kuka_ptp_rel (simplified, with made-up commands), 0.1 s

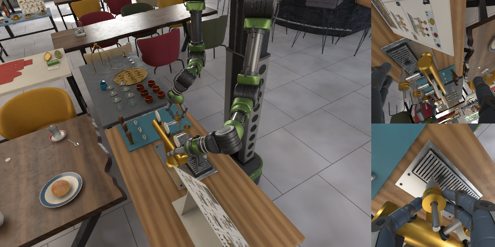R joints -45 0 107 -39 -98 -92, 420 20 200, 9 13 -99, -66 75 3, 29, tips 0 -23 145, 12 23 146, -12 22 147. L joints 34 22 83 65 -91 133, 584 360 293, 7 -54 -84, 83 -44 35, 126, tips 0 75 146, 12 -74 147, -12 -74 147. Torso joints 755. Base. Camera 893 893 1003, -39 -65 -66, -82 57 -8

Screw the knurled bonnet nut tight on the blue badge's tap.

R: PTP_REL {A1 -0.20, A2 0.71, A3 -0.75, A4 -0.39, A5 -2.45, A6 3.10}
R: GRIP(14.1)
